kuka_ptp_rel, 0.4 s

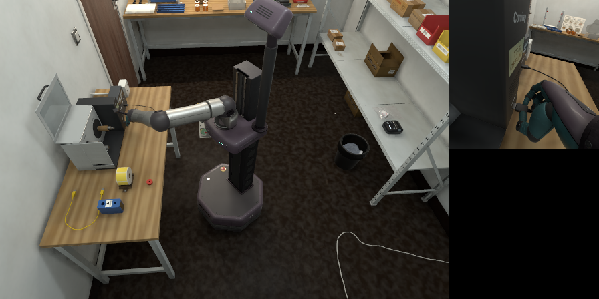R joints 10 80 -58 83 43 17 78, 440 -522 866, 35 -30 -89, -61 -79 3, 5, tips 17 31 107, 19 59 109, 7 44 66, -10 42 59, -21 41 53. Torso joints 735. Base. Camera 745 831 2115, -40 -49 -77, -77 63 0

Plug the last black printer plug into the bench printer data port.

PTP_REL {A1 -0.20, A2 0.59, A3 -0.68, A4 -0.95, A5 -0.02, A6 0.93, A7 0.84}
GRIP(0.0)
SET_thumb({thumb_x 1.4, thumb_y 4.9, thumb_z -3.5})
SET_index({index_x 1.5, index_y -4.8, index_z -4.0})
SET_middle({middle_x 0.0, middle_y 0.0, middle_z -2.5})
SET_ring({ring_x -0.3, ring_y 1.0, ring_z -2.7})
SET_little({little_x -0.3, little_y 1.0, little_z -0.9})
